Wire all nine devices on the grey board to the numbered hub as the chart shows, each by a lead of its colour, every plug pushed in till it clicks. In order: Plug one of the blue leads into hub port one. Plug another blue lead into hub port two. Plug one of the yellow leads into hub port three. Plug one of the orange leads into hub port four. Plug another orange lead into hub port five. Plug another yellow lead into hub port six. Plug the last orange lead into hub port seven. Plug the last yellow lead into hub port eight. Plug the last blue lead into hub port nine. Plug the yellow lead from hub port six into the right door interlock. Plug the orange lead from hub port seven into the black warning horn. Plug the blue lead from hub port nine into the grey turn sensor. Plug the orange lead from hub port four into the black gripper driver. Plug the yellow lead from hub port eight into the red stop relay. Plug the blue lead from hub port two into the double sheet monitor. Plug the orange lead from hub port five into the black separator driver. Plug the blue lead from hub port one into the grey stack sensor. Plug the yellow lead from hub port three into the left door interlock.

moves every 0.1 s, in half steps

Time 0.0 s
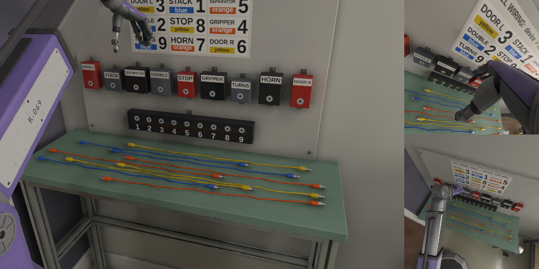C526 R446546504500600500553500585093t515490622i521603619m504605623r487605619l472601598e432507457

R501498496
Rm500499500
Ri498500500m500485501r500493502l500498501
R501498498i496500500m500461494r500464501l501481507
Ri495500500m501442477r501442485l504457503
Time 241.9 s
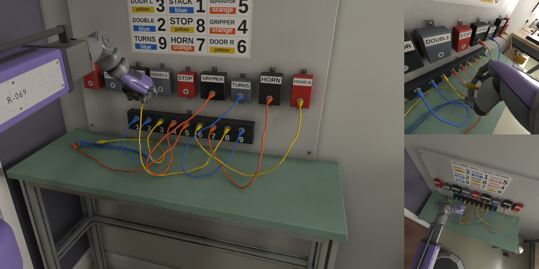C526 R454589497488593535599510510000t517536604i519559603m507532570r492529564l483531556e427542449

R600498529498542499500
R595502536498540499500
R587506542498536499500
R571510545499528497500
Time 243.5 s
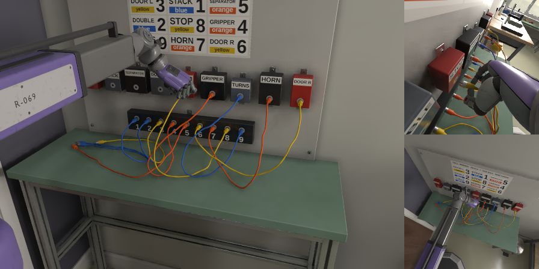C526 R483591513502593536596509472000t518536604i520559604m507532570r492529564l483531556e446544475

R503500510500508500500
R503498510500506500500t500507496
R505498510
R504498508
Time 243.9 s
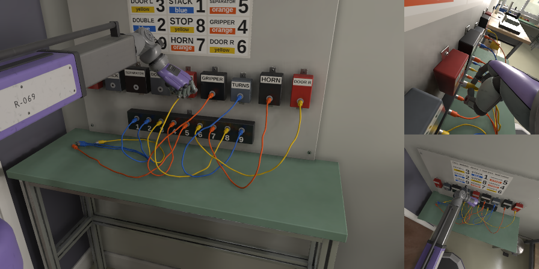C526 R483592515503593535594509468000t517536604i519559604m507532570r492529564l483531556e447544479

R502498505
Rt501509495i501491495
Rt502510494i502490494
Rt502512493i502488493
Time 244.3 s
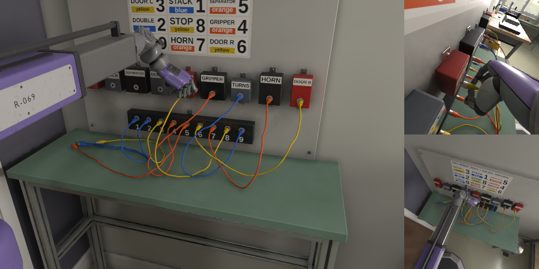C526 R484591515503593536594509468000t517536604i520559604m507532570r492529564l483531556e447544479

Rt503514492i503487492
Rt502515491i500486491
R500498500t503516490
Rt503514491i502488492
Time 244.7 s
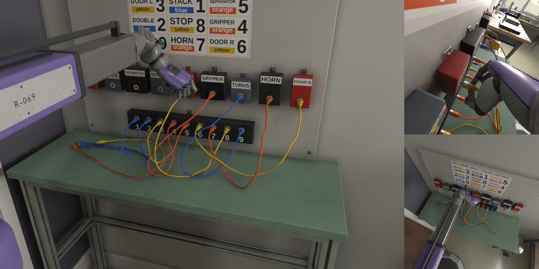C526 R483591516503593536594509468000t516536604i519558603m507532570r492529564l483531556e447544479

Rt503509494i501493496l501500500
R502498501
R503498503
R504498508t503512493i502490494l501500501
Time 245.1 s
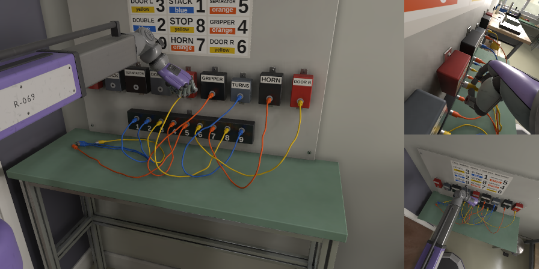C526 R484591516503593536594509468000t516536604i519558603m507532570r492529564l483531556e447544480

R504498512t503513492i502488493
R503500516t504515490i503486491
R503500516t505517489i503485490l500500501
R503500514t506519487i502484489
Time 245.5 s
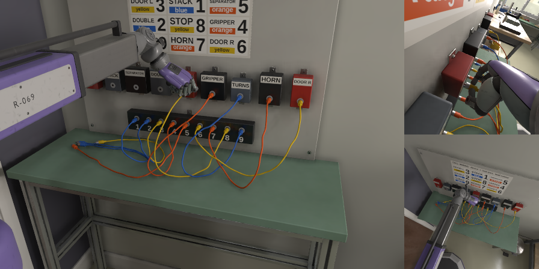C526 R484591518503593536594509468000t515537604i519558603m507532570r492529564l483531556e447544482

Rt506520486i503483488
hold
hold
hold
hold
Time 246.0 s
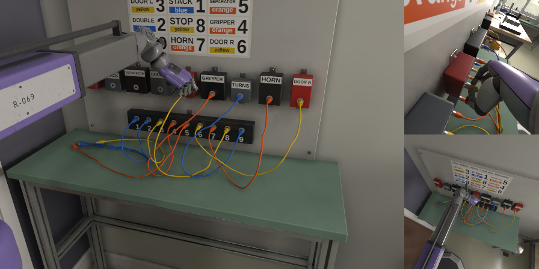C526 R484591518503593536594509468000t516537604i519558603m507532570r492529564l483531556e447544482

hold
Rt506521484i504483487
R504502506i504482487
R506502508
R506500513
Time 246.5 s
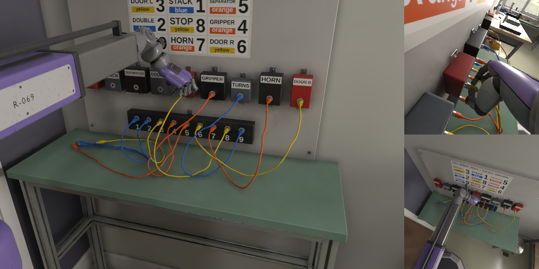C526 R484591518503593536594509468000t516537604i519558603m507532570r492529564l483531556e448544482

hold
Rt505521484i505482486
hold
R504502506
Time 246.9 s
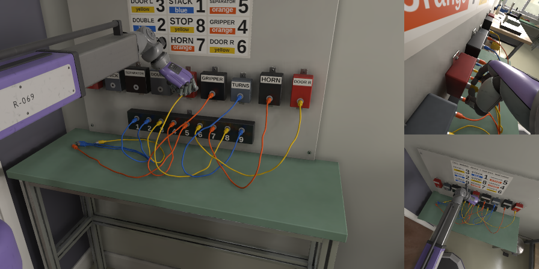C526 R484591519503593536594509468000t516537605i519558603m507532570r492529564l483531556e448544483

hold
hold
R502500501
hold
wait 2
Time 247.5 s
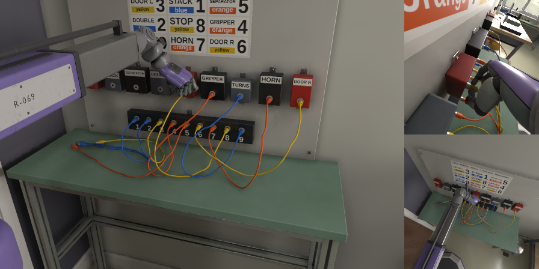C526 R484591519503593536594509468000t516537605i519558603m507532570r492529564l483531556e448544483

R501498498
hold
hold
hold
R501498498
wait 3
Rt503517487i503485489
Rt501507496i501494497
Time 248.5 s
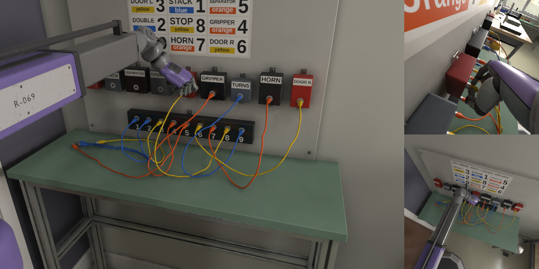C526 R484591519503593536595509469000t516537605i519558603m507532570r492529564l483531556e448544483

Rt500499500i500501500r500500499
Rr501500500
Rt500499500i500501500r499500500
Rt500499500i500501500r499500500
Rt500497500i499503501
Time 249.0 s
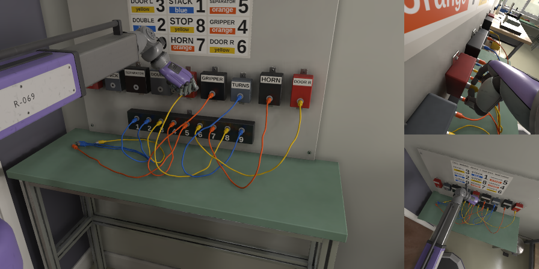C526 R484591519503593536594509468000t516535605i519559603m507532570r492529564l483531556e448543483

Rt500493501i499507502m500500503r500500503l500500502
Rt500490500i498511502m500499507r500499506l500500508
Rt500490500i498511501m500502508r499501509l500499508
Rt500491501i498510500m499502509l500500505
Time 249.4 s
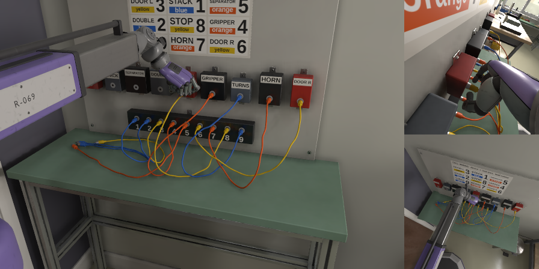C526 R484591519503593535594509468010t516526605i517570605m507532576r492528570l482531563e448544483

Rt500491502i499509500m499503509l500501502
Rt499489505i498510506m499503508r500501503l500501502
Rt499488509i499511510r500501503l500501502
Rt499489513i499511514r500501504l500501506
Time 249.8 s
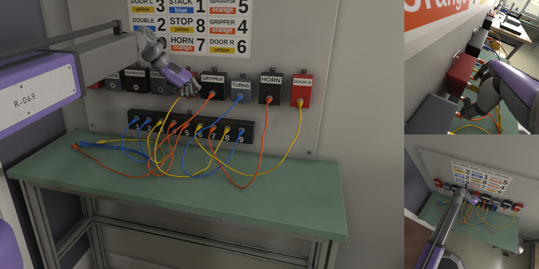C526 R484591519503593535594509468031t516513610i515583611m506536585r491530575l482531565e448544483

Rt501492510i500507510m500500501
Rt500496506
hold
R499496496
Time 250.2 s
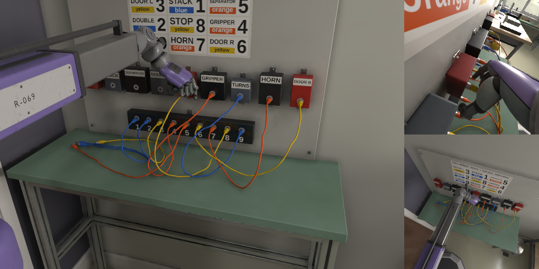C526 R484591519503593535594509468043t516505621i515590621m506536586r491531578l482532570e448544483

R493490483
R483482471
R460476458500494500500
R437472452499486502500
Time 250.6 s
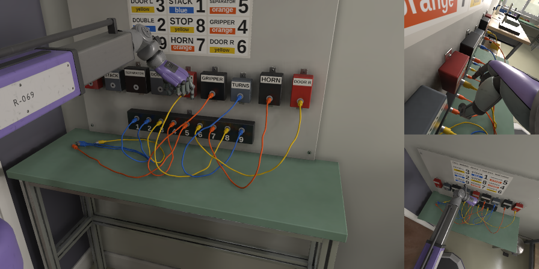C526 R480588514503593536595509470043t515505621i515590621m506536586r491531579l482532570e444541477

R422474463499474504500
R419480484497464503500
R416488491497460503500
R412490490498460506500
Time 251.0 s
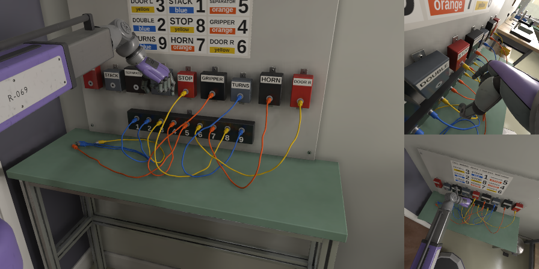C526 R463585510493594533599510492043t515505621i515590621m506536586r491531579l482532570e432538467

R409492487498460506500
R408496484498458506500
R406500483498458506500
R405504487498460506500
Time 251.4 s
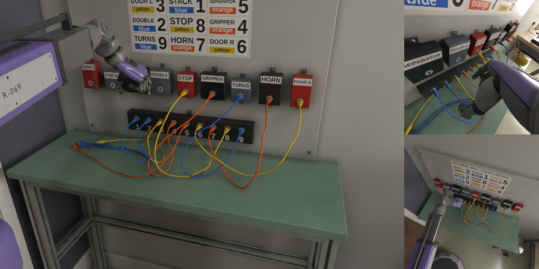C526 R443584507481594528597513520043t515505621i515590621m506536586r491531579l482532570e422537459

R407510492498460506500
R408516497498458506500
R408522501498458506500
R409526506498460506500
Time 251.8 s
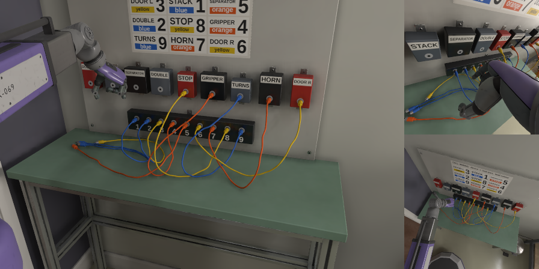C526 R423587506472594519587516547043t515505621i515590621m506536586r491531579l482532570e412539455

R411532511498460506500
R416538515498460506500
R422548517498460506500
R428556517500458506500
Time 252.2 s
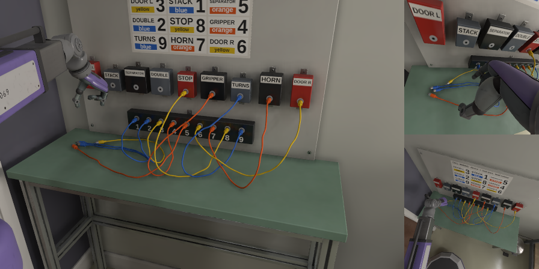C526 R405596509465593509570520569043t515505621i515590621m506536586r491531579l482532570e405545458

R438568514498458506500
R449576512498460506500
R461584509498460506500
R472588507498462506500
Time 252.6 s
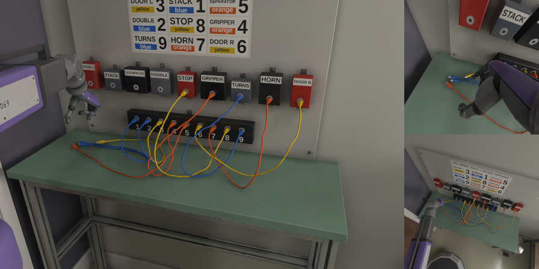C526 R393611511461592496546523586043t515505621i515590621m506536586r491531579l482532570e403558462

R483584505498468506500
R490576503499476504500
R496560501499486502500
R500544500
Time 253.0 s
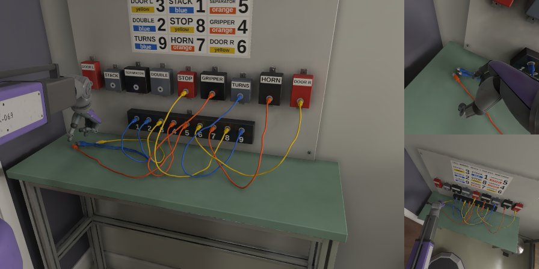C526 R390627512461591488529525593043t515505621i515590621m506536586r491531579l482532570e405571466

R501524498
hold
hold
hold
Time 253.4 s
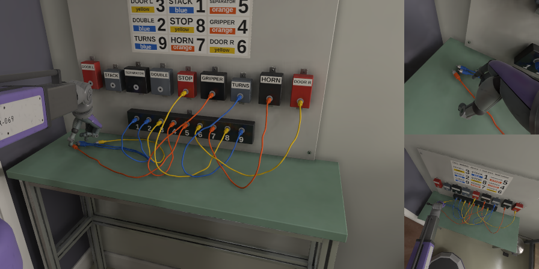C526 R390630512461591488528525593043t515505621i515590621m506536586r491531579l482532570e405574467

R489506502
R477516505
R470522506
R472524507
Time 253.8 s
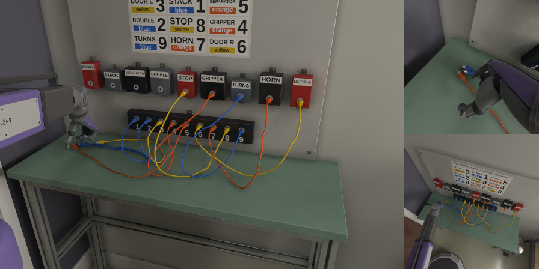C526 R386634514461591487528525593043t515505621i515590621m506536586r491531579l482532570e401576468

R478524507502500501500
R481522506
R477514505
R473504505
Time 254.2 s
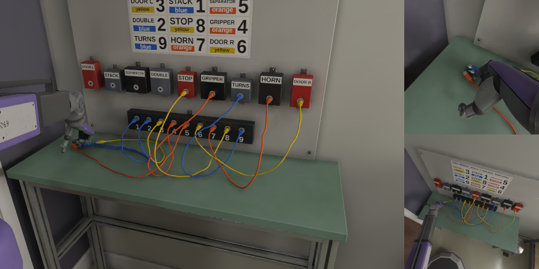C526 R381638515461591488528525593043t515505621i515590621m506536586r491531579l482532570e397581469

R470498496
R469496480
R470496470
R474498465
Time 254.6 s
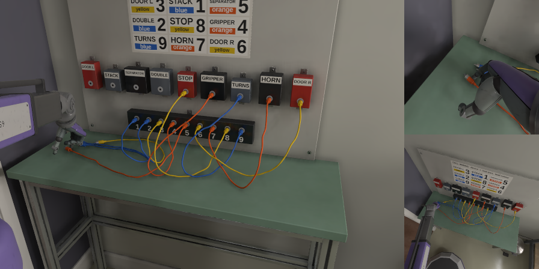C526 R374638512461591488528524593043t515505621i515590621m506536586r491531579l482532570e392581467

R477498464
R477498462
R479498463
R479498463
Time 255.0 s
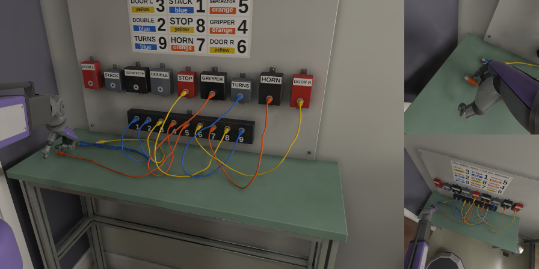C526 R370638504461591488528524593043t515505621i515590621m506536586r491531579l482532570e388580459

R481498464
R485496469
R500482487
R516470508
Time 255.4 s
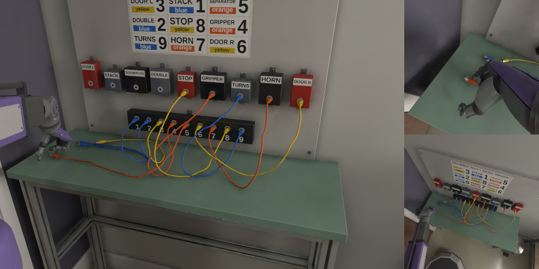C526 R368636500461591488528524593043t515505621i515590621m506536586r491531579l482532570e386579454

R537468528
R551476542
R559486549
R561494549
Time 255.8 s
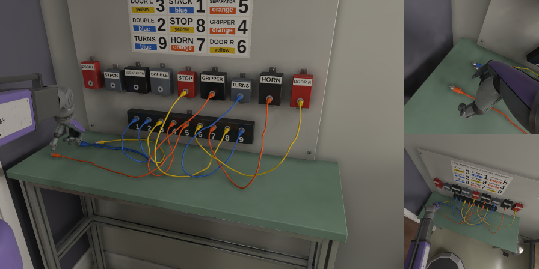C526 R378632509460591488528525593043t515505621i515590621m506536586r491531579l482532570e393575462

R560496551
R558500551
R547512540
R531524526
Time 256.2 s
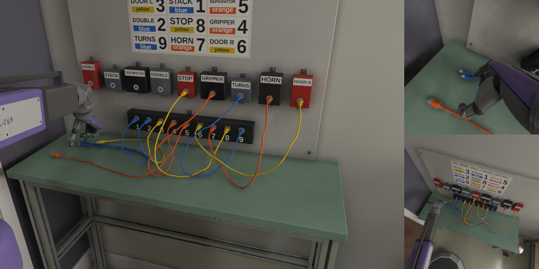C526 R389634518460591488528525593043t515505621i515590621m506536586r491531579l482532570e403577472

R517526512
R507522505
R501512498
hold
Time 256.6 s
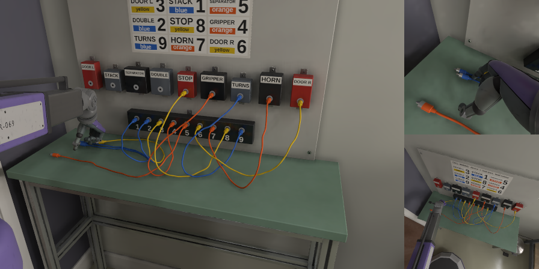C526 R390638520460591488528524593043t515505621i515590621m506536586r491531579l482532570e405581474

hold
R501498498
hold
hold
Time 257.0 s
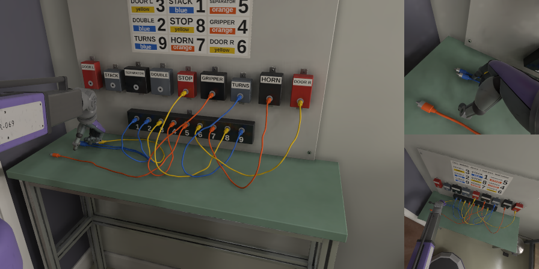C526 R390638520461591488528524593043t515505621i515590621m506536586r491531579l482532570e405581474

hold
R495498490i500501501
R488498479
R483498475
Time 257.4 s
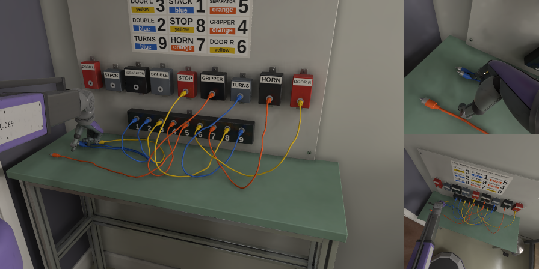C526 R389638517461591488528524593043t515505621i515591622m506536586r491531579l482532570e404581472

R480498478i500499500
R478498479
R478498477
R483498475i500499499
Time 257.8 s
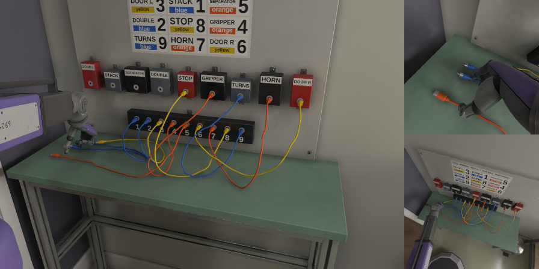C526 R384638513461591488528524593043t515505621i515591622m506536586r491531579l482532570e400581468

R486498474
R487498472i500499499
R490496475
R498484489
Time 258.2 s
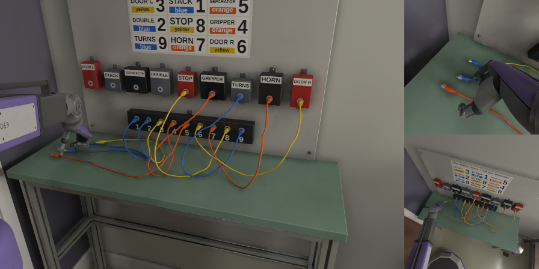C526 R382638508461591488528524593042t515505621i515589621m506536586r491531579l482532570e398580463

R506472506
R510466519i500501501
R512468521
R509478512
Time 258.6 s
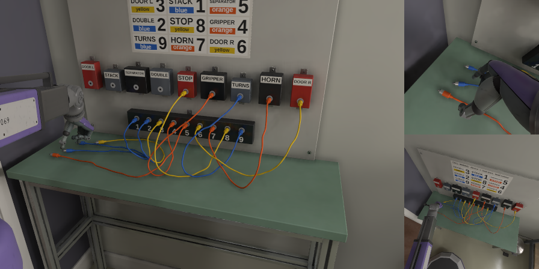C526 R383632512461591488528524593043t515505621i515590622m506536586r491531579l482532570e399576465

hold
hold
hold
R506498513503498499500t500502496i500496495
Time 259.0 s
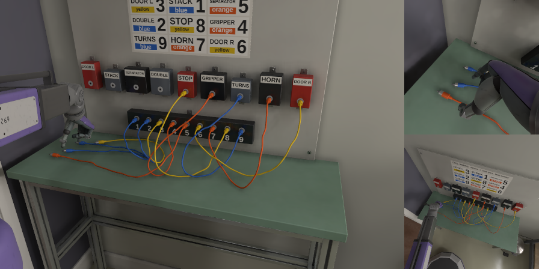C526 R384631512461591488528524593043t515505621i515590622m506536586r491531579l482532570e399575466

R510498527507496498500t500506490i500493490
R511498534508496496500t501510487i501491485
R512500532508496496500t501511489i501490488
R512500532510496495500t501510492i502490492
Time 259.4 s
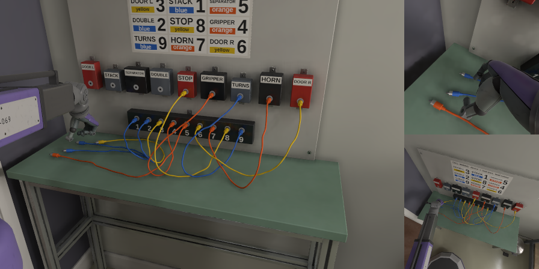C526 R386631519463593492526519595025t517517608i516578607m506536586r491531579l482532570e401576471

R513502530510496495500t501510495i502490497
R513504530510496497500t501510497i501494499
R512506532510496497500t500505499i500495500
R513510530510496497500t500503500i500495500
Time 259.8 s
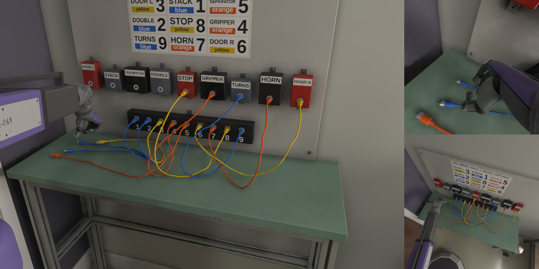C526 R388633526466594497523512597011t517527604i517570605m506536586r491531579l482532570e402578475

R511512527508496496500i500495500
R510516520508496496500t500501500
R505516515508496496500t500502500
R504510506t500501499i500497499r500500499
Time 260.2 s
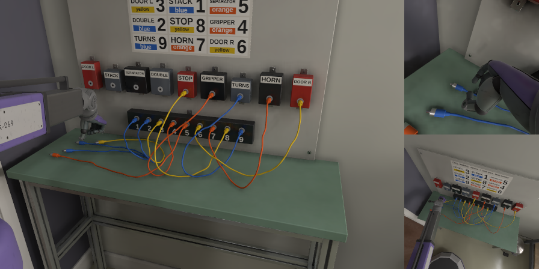C526 R390637531468595500520507598007t517529604i518566605m506536586r491531579l482532570e403582478

R502502501t500499500i500499500
Rt500500499i500499499
Rt500501500i500501500
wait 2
R487508502500496500500
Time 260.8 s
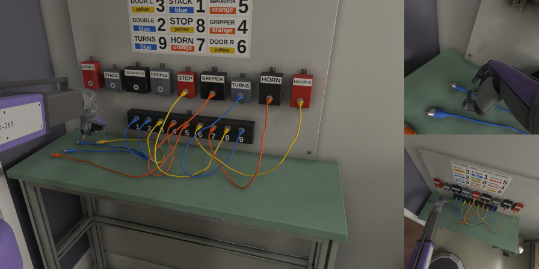C526 R390637531468595500520506598006t517530604i518566605m506536586r491531578l482532570e404583478

R475518504502492501500
R471528503
R478532501
R485530499
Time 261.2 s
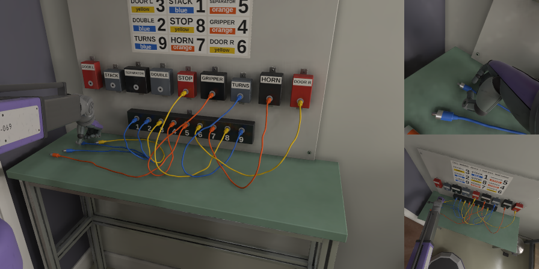C526 R385642532468595500517506598006t517530604i518566605m506536586r491531578l482532570e400588480

R492524499
R496514499
hold
R499504496
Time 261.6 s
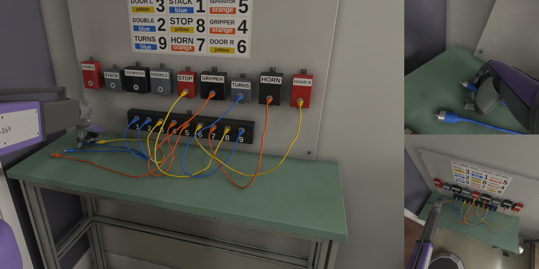C526 R384645532468595500517505598006t517530604i518565604m506536586r491531578l482532570e399590480

R499504496498498499500i499501502
hold
Ri499502502
hold
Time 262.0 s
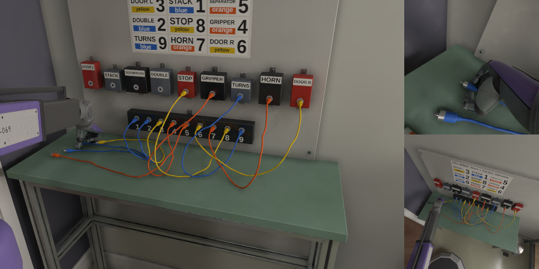C526 R384645532469595500516506598006t517530604i518565604m506536586r491531578l482532570e399590480

Ri499502502
Rt500503500i500498501
Rt500505501i500496501
Rt500504500
Rt500503500i500496500
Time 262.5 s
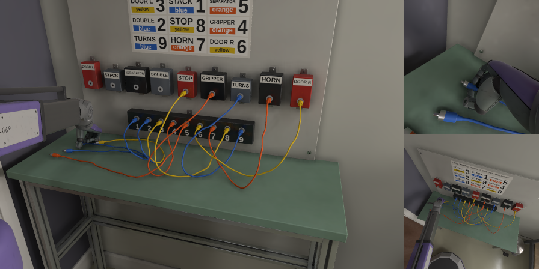C526 R384645532469595500516506598001t517533604i518562604m506536586r491531578l482532570e399590480

Rt500502500i500496500
Rt501500500i500501501
Rt500501498i500498499m500500499r500500498l501500500
Rt501505496i501494497m500498496r500499496l501500497
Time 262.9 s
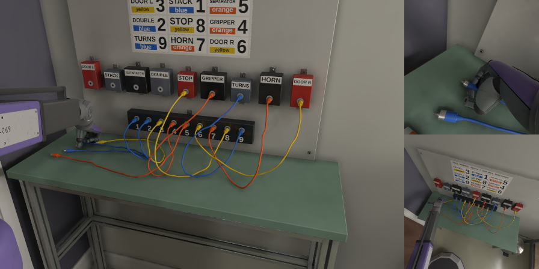C526 R384646532469595500516506598000t518534604i519560603m506536586r491531578l482532570e399590480

Rt501508495i502491496l502499496
Rm500498496r500499496
Rt501509496i502491495m501498496r500499496l501499496
Rm501499496r500499496l501499496
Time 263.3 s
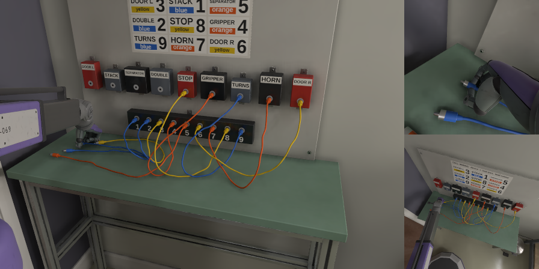C526 R384646532469595499516506598000t518536603i520559603m506534581r491530574l483531565e399590480

R501500498t500509496m501499496r500499496l501499496
Ri500490495m500499496r500499496l501500496
Rm500499496r500499496
R501498498m500499496r500499496l500500498
